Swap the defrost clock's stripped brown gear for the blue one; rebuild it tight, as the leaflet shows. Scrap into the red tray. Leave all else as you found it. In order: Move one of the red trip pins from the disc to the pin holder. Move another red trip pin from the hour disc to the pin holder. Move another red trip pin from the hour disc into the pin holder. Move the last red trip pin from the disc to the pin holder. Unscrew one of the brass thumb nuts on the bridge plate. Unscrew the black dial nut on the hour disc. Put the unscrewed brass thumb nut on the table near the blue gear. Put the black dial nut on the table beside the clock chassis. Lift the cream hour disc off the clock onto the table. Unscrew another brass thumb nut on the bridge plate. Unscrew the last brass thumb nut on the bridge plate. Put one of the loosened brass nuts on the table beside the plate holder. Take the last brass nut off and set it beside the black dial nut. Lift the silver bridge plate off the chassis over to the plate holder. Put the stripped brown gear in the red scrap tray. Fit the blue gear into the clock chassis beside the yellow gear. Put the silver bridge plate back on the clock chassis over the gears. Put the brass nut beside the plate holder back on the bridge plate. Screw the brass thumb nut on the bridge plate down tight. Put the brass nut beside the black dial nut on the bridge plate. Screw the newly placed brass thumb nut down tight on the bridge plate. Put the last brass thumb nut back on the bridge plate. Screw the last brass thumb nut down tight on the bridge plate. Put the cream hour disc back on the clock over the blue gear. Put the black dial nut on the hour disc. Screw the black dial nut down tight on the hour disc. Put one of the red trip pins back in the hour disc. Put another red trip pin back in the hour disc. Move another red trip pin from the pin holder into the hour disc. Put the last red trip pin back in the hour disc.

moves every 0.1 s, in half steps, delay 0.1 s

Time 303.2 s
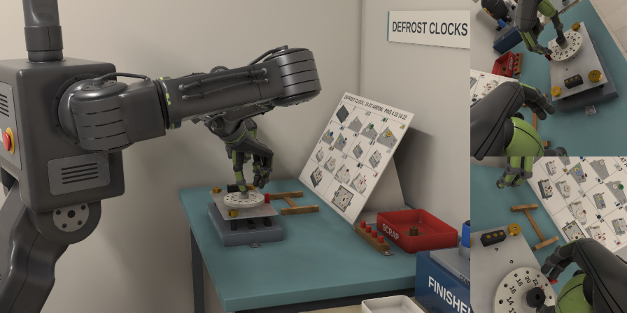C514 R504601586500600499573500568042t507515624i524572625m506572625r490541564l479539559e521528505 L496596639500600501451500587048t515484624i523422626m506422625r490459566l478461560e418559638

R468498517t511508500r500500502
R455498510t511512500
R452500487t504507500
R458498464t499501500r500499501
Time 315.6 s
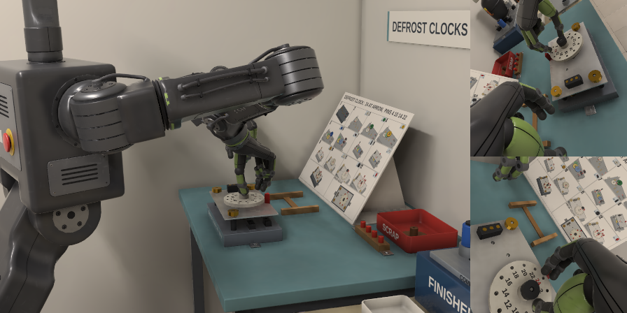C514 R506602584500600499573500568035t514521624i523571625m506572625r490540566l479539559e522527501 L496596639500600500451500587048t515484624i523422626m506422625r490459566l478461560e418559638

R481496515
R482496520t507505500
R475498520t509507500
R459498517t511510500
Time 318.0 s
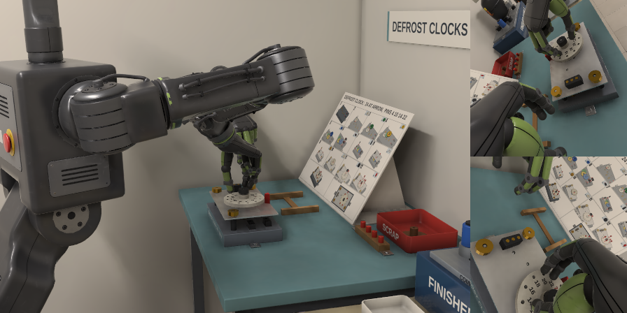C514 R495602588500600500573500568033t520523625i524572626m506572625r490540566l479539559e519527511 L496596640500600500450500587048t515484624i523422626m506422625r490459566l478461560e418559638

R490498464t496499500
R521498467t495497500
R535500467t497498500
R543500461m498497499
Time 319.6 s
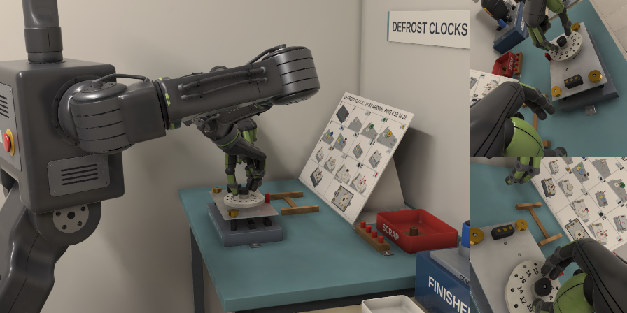C514 R501602583500600500573500568035t516522625i523572625m506572625r490540566l479539559e521527505 L496596639500600501451500587048t515484624i523422626m506422625r490459566l478461560e418559638

R499498498500494500500t500504499i500499500m500499500
R499498498500488500500t500513497i500495499m500494498r500501498l500500499
R501498498500482500500t500506499i500498500m500498500r500501500l501500500e504492487
R499498498500474500500t501513497i499494499m500494498r500501498l500500498
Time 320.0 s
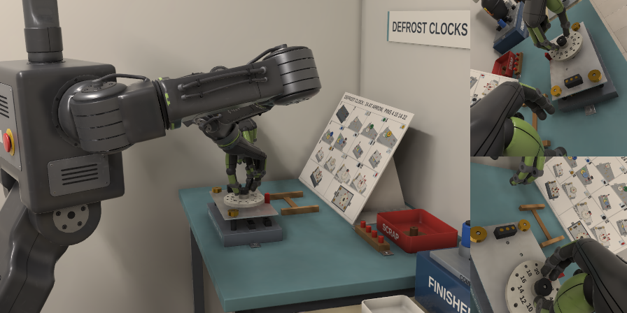C514 R501602583500600500567500574025t515529623i523568625m506568624r490541565l479539559e522526503 L496596639500600500451500587048t515484624i523422626m506422625r490459566l478461560e418559638

R501498498500470500500t499495501i500501500m500501501r500500501l500500501
R501500498500472500500
R502500499500478500500t499492502i501503501
R501500498500486500500t500502501i501497501m500496501
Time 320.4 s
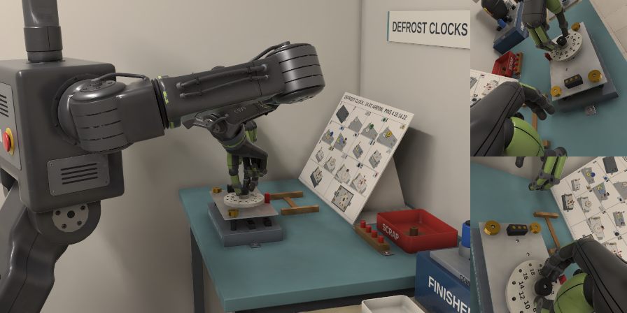C514 R501602583500600499553500585028t515525624i523569625m506568625r490540566l478539559e522526500 L496596639500600500451500587048t515484624i523422626m506422625r490459566l478461560e418559638

Rt500505500
Rt500508500i500495500m500495500
R497498497502502501500t500507500i500494500m500494500
R499498498502504501500t500501500i500494500m500494500
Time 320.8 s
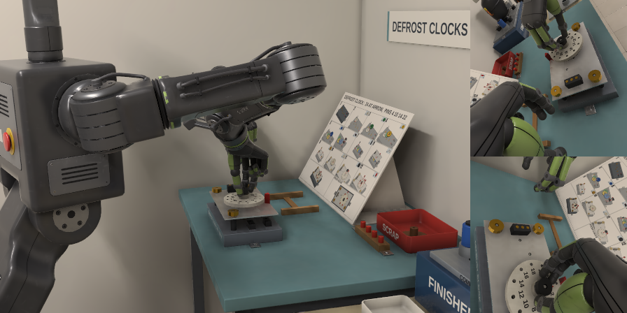C514 R501602583500600500549500587021t515528625i524565626m506564626r490541566l478539560e523526498 L496596639500600500451500587048t515484624i523422626m506422625r490459566l478461560e418559638

R501498498500504500500i500494500m500499500
R499500498500504500500t502515496i499494498m500494497r500500499l501500499
R499500498500504500500t503528490i498490496m499490494r500500497l501500497
Rt503529489i497490495m499489494
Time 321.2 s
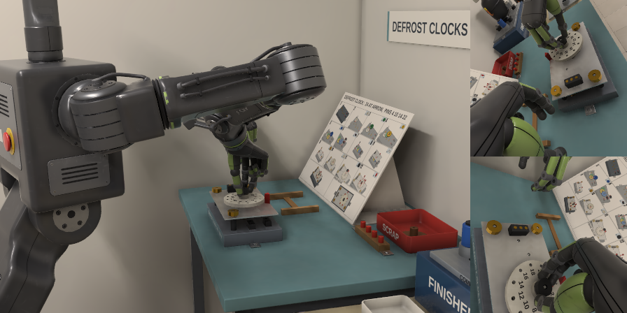C514 R501602583500600500552500585016t515530625i524561626m506561625r490541565l479539559e523526499 L496596639500600500451500587048t515484624i523422626m506422625r490459566l478461560e418559638

R499498498t503526490m499490495r500500497l501500497
Rt503526490i497488496m500489495r500500497l501500498
Rt504527490i498487496m500488495l500500498
Rt504530488i498485495m500486494r500500497l500500498
R501496498500502500500t505533486i498484494m499485493l500500498
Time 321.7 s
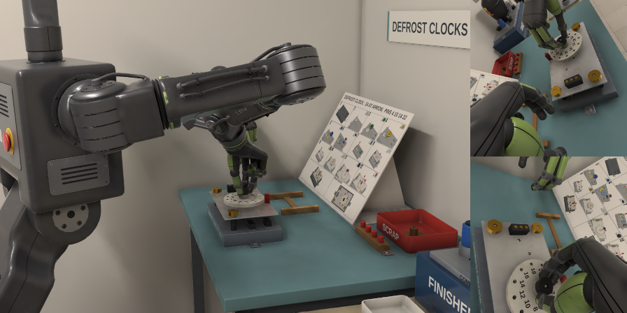C514 R501602583500600500552500585016t514531624i524562625m506561625r490540561l479539555e523526499 L496596639500600500451500587048t515484624i523422626m506422625r490459566l478461560e418559638

Ri497484494r500501497l500501498
R501498498500504500500l500501498
Rr500501498l500501498
R501496498501506498500
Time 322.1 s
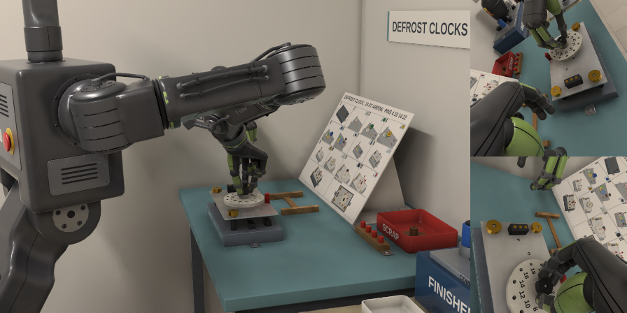C514 R501602583500600500554501584015t514531624i524562625m505561625r490541558l479540552e523526499 L496596639500600500451500587048t515484624i523422626m506422625r490459566l478461560e418559638

R501496498501518498500r499501498l500501499
R501498498500532500500
R501498498500540500500
R501496498500540500500
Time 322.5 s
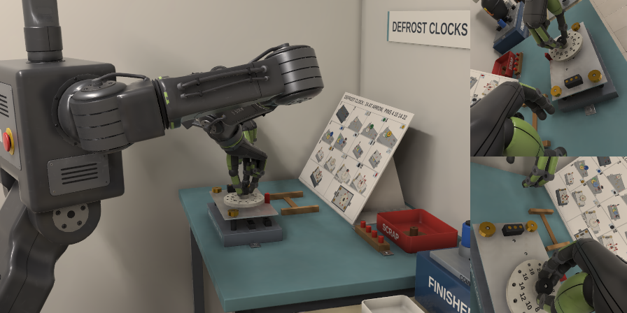C514 R501602583500600500564500577015t512531624i524561625m505561625r490542556l478541551e522527502 L496596639500600500451500587048t515484624i523422626m506422625r490459566l478461560e418559638

R501496498500540500500
R502498499502540501500
R502498499502540499500t511532486m501485493r500501499
R501496496501540498500
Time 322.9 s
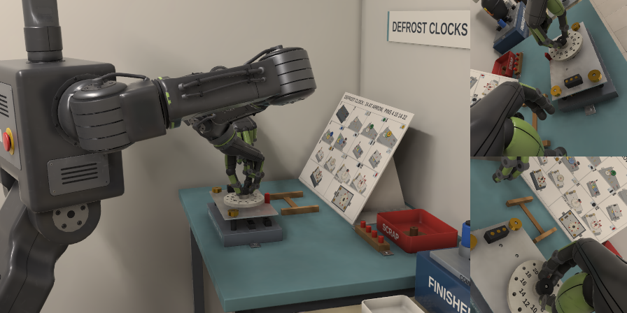C514 R501602584500600500583500555014t509532624i524561625m505561625r490542556l478541551e520528509 L496596639500600500451500587048t515484624i523422626m506422625r490459566l478461560e418559638

R501496498500536500500t514533486
R500496500500530500500
R498496499500528500500
R498496499500526500500t516533486i497485494
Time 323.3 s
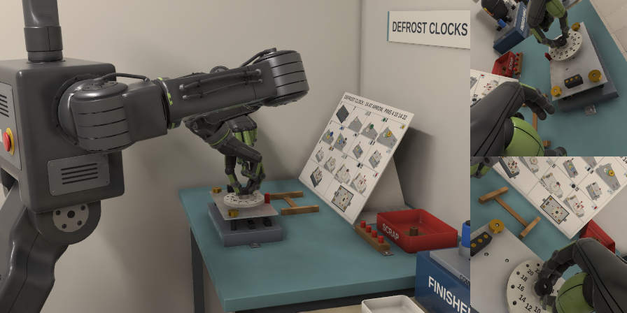C514 R501602583500600500596500529013t508532624i524561625m507560625r490543556l478541551e517529516 L496596639500600500451500587048t515484624i523422626m506422625r490459566l478461560e418559638

R500496500500520500500
R500496500500514500500t518533486i496484494
R500496500500510500500
R500496500502510501500t519533485
